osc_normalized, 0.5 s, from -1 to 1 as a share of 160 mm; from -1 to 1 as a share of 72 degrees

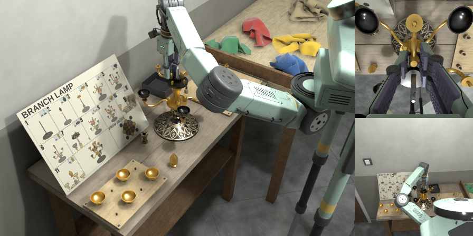R 692 -102 222, 2 -1 -100, -37 -93 0, 18. Base. Camera 405 1016 981, 17 -75 -64, -97 -24 2

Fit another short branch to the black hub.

[-0.002, -0.001, 0.073, 0.000, 0.000, 0.000, 0.57, 0.000, 0.000, 0.000]
